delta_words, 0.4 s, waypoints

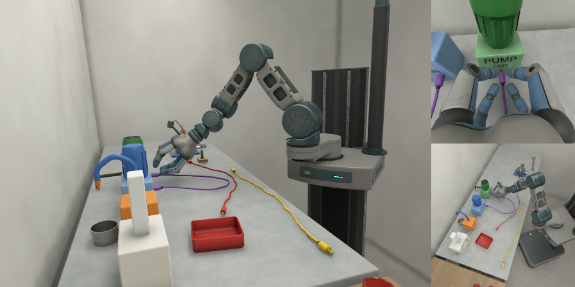R -227 322 1135, -80 59 -13, 29 57 77, 30, tips 0 -25 157, 25 0 157, 0 24 157, -25 0 157. Base. Camera 391, -1 21 98, 100 6 0

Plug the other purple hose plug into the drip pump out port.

R left 3 down 18 near 1 tipnear 1 ccw 6 open 1t500500500i500500500m500500500r500500500 B500500500
